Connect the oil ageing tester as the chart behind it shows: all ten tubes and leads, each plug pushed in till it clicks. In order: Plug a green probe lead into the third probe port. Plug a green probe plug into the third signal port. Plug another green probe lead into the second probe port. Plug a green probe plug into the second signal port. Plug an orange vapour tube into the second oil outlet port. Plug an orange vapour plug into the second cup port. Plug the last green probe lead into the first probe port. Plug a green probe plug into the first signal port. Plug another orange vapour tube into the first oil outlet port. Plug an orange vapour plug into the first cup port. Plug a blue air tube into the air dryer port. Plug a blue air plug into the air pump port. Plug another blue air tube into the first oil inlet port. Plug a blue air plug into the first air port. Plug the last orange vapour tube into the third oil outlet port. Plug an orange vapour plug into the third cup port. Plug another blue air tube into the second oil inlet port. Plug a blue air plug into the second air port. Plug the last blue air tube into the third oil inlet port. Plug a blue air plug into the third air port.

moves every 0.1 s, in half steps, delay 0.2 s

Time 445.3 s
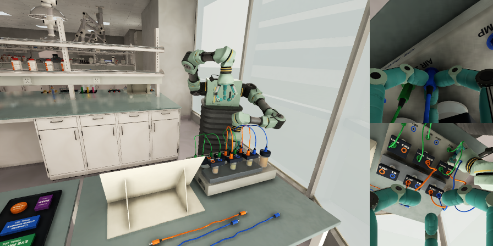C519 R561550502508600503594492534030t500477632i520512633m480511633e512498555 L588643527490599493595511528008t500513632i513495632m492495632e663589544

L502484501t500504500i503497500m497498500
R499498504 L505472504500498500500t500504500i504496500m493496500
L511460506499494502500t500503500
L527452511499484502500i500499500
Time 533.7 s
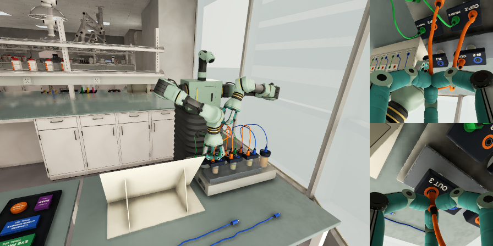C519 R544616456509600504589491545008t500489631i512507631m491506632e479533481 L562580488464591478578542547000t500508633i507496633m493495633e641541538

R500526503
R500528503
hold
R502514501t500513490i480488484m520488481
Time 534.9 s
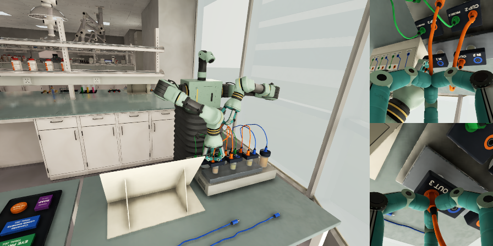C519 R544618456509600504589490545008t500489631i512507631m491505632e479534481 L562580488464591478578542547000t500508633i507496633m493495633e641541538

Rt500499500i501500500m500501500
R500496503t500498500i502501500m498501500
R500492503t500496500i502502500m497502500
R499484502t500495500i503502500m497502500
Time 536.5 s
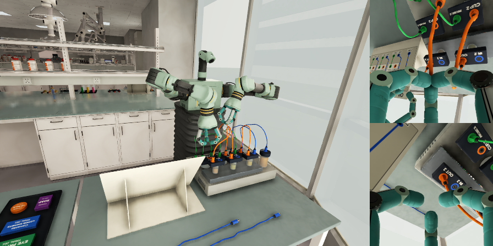C519 R535587451514599499577490563022t500481633i516509632m483509633e467519488 L560578486464591478577542547000t500508633i507496633m493495633e639540537

R497438523484454488500 L461452475
R496456538483454489500e460484520 L459448471
R494474551483454489500 L458448473
R495486559481454488500 L461450475
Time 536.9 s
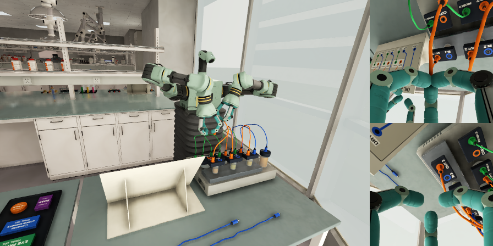C519 R534578453520598495561491579022t500481633i516509632m483509633e460515491 L555572482464591478577542547000t500508633i507496633m493495633e633535534

R494494564484454488500 L467456477499498502500
R494496566484454488500 L473464482
R493496565484454488500 L481474488
R494496566484454488500 L489482494
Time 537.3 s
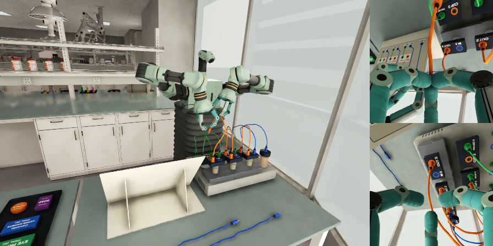C519 R533577462529595492538497592022t500481633i516509632m483509633e451516494 L549565478464590478577543548000t500508633i507496633m493495633e625530531

R493496565484454488500 L496490499
R494496566484454488500
R494496564484454488500 L500496503
R494496564484454488500m500501500
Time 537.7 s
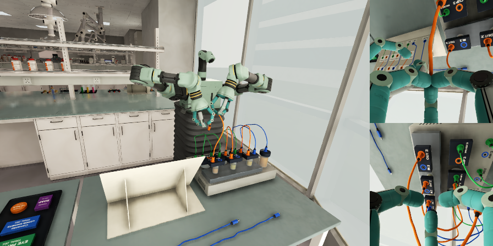C519 R532577472537592491513504599022t500481633i516509632m483509633e443519497 L547563477464590478577543548000t500508633i507496633m493495633e623529531

R494496564484454488500m499501500 Lt500484486i479512480m520512479
R493496565484454488500 Lt500484487i480511482m519512481
R493498565484454488500 Li480512481m520512480
R493496565484454488500e467520520
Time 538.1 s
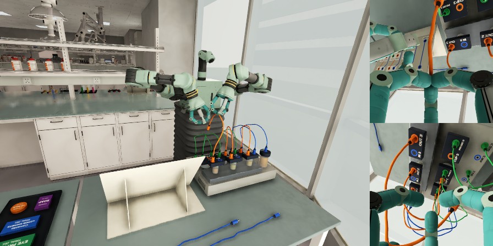C519 R531576483546588494485514598022t500481633i516509632m483510633e436523500 L547563477463590477577543548000t500508633i507496633m493495634e623529531

R495496562484454488500e471518518 Lt500483486i479512480m521513479
R495496559486456489500
R498498549489464491500 Li478512479m521513478
R498498536492474494500 Lt500482485i478513478m522513477
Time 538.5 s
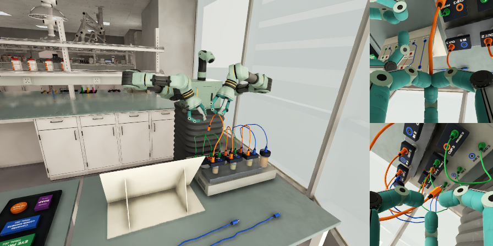C519 R530576493553585499463524590023t500481633i516509632m483510633e430526504 L547563477463590477577543548000t500508633i507496633m493495634e623529531

R499498522495486496500
hold
hold
hold
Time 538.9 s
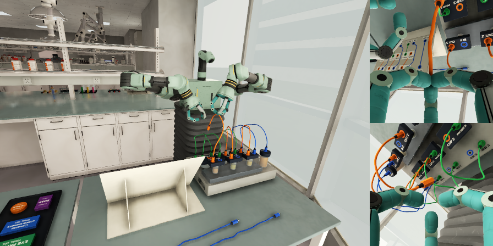C519 R530576496555584501456527585023t500481633i516509632m483510633e428528505 L547563477463590477577543548000t500508634i507496633m493495634e623529531

hold
R509504502503500502500t500496500i504502500m497502500
R518510499508500506500t500492500i507504500m494504500
R535524497514500511500
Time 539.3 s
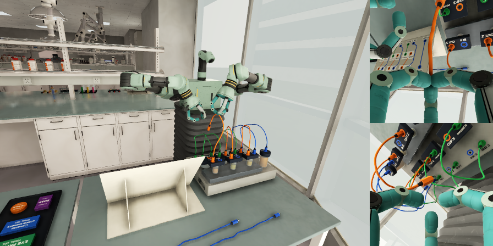C519 R530576496555584502456527585024t500480633i517510632m482510633e428528505 L547563477463590477577543548000t500508634i507496633m493495634e623529531

R550536493519500517500m496502500
R556544495519500517500
R552546497516500515500
R543544503511500509500
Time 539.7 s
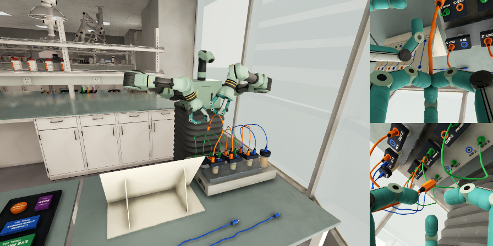C519 R536581495548587510454516587038t500473633i523513632m477513633e439525498 L547563477464590477577543548000t500508634i507496633m493495634e623529531

R532540507
R524530508
R517520508
R511510506
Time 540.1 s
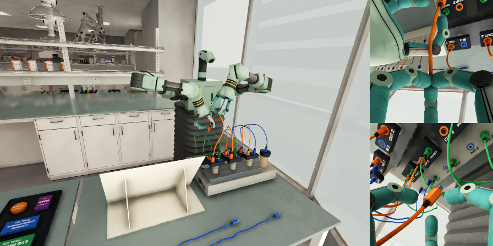C519 R542588495545588514454509588038t500473633i523513632m477513633e446526493 L547563477464590477577543548000t500508634i507496633m493495634e623529531

R506504505
hold
hold
hold
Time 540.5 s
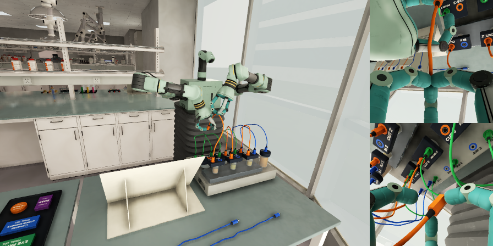C519 R543590496545588514454510588038t500473633i523513632m477513633e448527492 L547563477463590477577543548000t500508634i507496633m493495634e623529531

hold
hold
hold
hold
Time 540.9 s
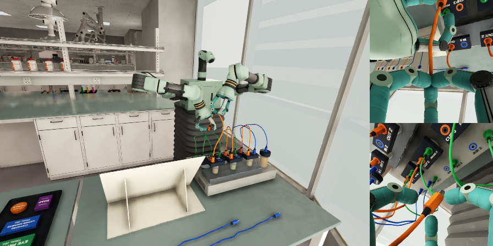C519 R543590496545588514454510588038t500473633i523513632m477513633e448527492 L547563477464590477577543548000t500508634i507496633m493495634e623529531

hold
hold
hold
hold
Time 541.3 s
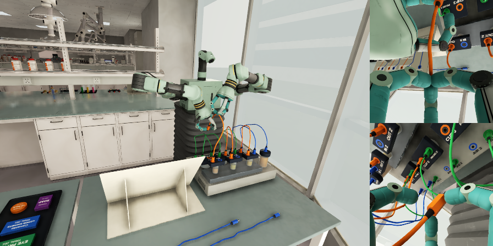C519 R543590496545588514454510588038t500473633i523513632m477513633e448527492 L547563477463590477577543548000t500508634i507496633m493495634e623529531

hold
hold
hold
hold
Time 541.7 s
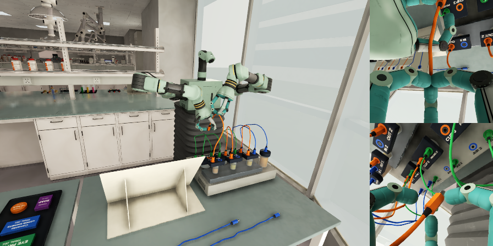C519 R543590496545588514454510588038t500473633i523513632m477513633e448527492 L547563477463590477577543548000t500508634i507496633m493495634e623529531

hold
Rt500502500m501500500
R498496503t500506500i496498500m504498500
R496496502
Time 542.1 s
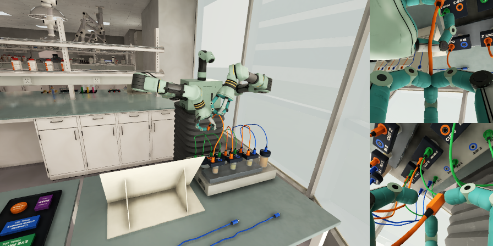C519 R543590496545588514454510588038t500473633i523513632m477513633e448527492 L547563477463590477577543548000t500508634i507496633m493495634e623529531

Rt500504500i496498500m504497500
R498496503t500503500i496498500m504497500
Rt500503500i496498500m504497500
Rt500503500i496498500m505498500
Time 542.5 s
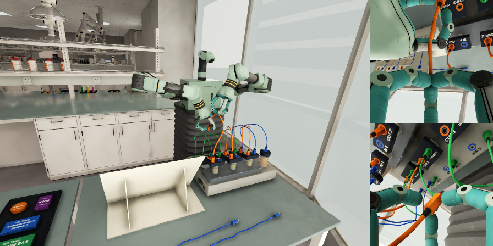C519 R543590496545588514454510588027t500479633i519511632m481510633e447527492 L547563477463590477577543548000t500508634i507496633m493495634e623529531

Rt500503500i496498500m505498500
Rt500504500i496497500m505498500
Rt500504500i496497500m504497500
Rt500504500i496497500m504497500
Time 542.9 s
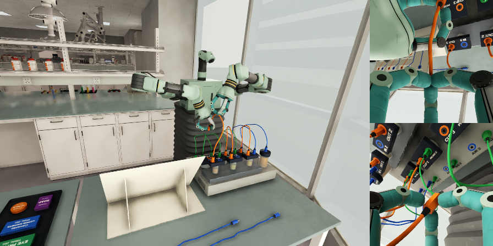C519 R543590496545588514454510588015t500484633i514508633m487508633e447527492 L547563477463590477577543548000t500508634i507496633m493495634e623529531

Rt500502498i497498498m504497497
Rt500508493i489494491m512493489
Rt500514489i482490484m519489482
Ri484491486m517491485
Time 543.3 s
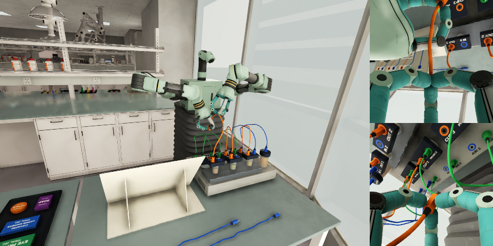C519 R543590496545588514454510588010t500486632i511506631m489506632e447527492 L547563477463590477577543548000t500508634i507496633m493495634e623529531

Rt500511493i485492488m517492487
Ri485491487m518492486
Rt500511493i484491487
Ri484491486m518491485
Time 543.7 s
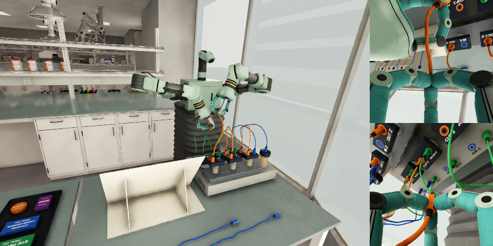C519 R543590496545588514453510588008t500487630i510506631m490505631e447527492 L547563477463590477577543548000t500508634i507496633m493495634e623529531

hold
Rt500512492i483490485m519491484
hold
Ri483490484m520490483
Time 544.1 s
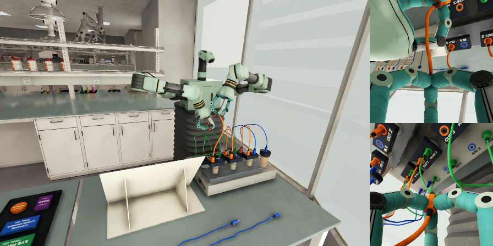C519 R543590496545588514453510588008t500487630i510506631m490505631e447527492 L547563477463590477577543548000t500508634i507496633m493495634e623529531

Ri482490484
hold
hold
hold
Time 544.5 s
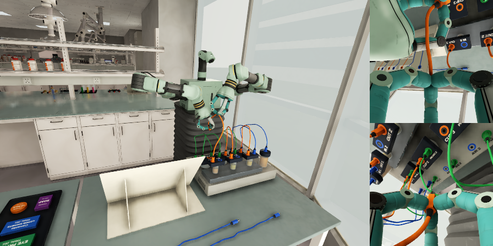C519 R543590496545588514453510588008t500487630i510506631m490505631e447527492 L547563477463590477577543548000t500508634i507496633m493495634e623529531

hold
hold
hold
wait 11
Rm520490482
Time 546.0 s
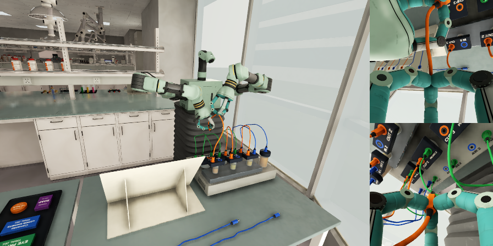C519 R543590496545588514453510588008t500487631i510505631m490505631e447527492 L547563477463590477577543548000t500508634i507496633m493495634e623529531

hold
hold
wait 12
Lt500487487i482511482m518511481
Lt500500495i495503493m504503492
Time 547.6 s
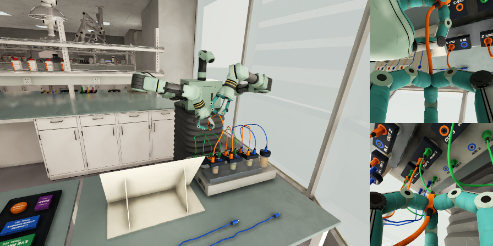C519 R543590496545588514453510588008t500487631i510505631m490505631e447527492 L547563477463590477577543548000t500508634i507496633m493495634e623529531

Rt500512493i482491484m521491481 Lt500513500i510494499m490495498
Lt500515500i513492500m486492499
Lt500515501i514491502m485491502
Lt500506500i507496502m492495502
Li503498501
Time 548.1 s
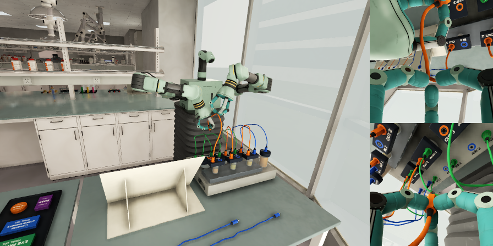C519 R542590496545588514453510588008t500488631i510506631m490506631e447527492 L547563477463590477577543548023t500521633i516491632m484491631e623529531

hold
hold
Li501500500m501500500
hold
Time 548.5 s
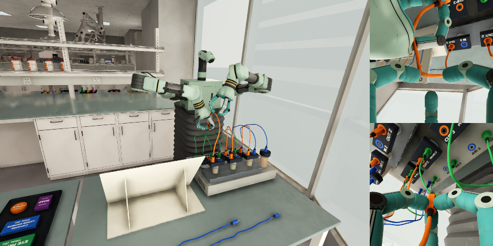C519 R543590496545588514454510588008t500488631i510506631m490506631e447527492 L547563477463590477577543548033t500524633i521488633m479488633e623529531

hold
hold
hold
L505496506
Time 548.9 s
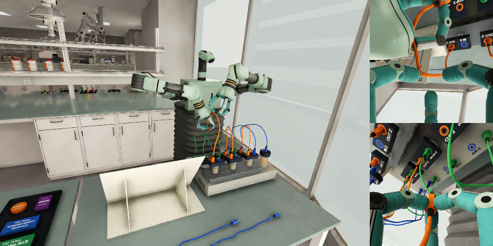C519 R543590496545588514454510588008t500488631i510506631m490506631e447527492 L547563477463590477577543548032t500524633i521488633m479488633e623529531

L510494510
L521490516
L531486522501500498500i500501500
Ri481490482m521490480 L540484526505502494500
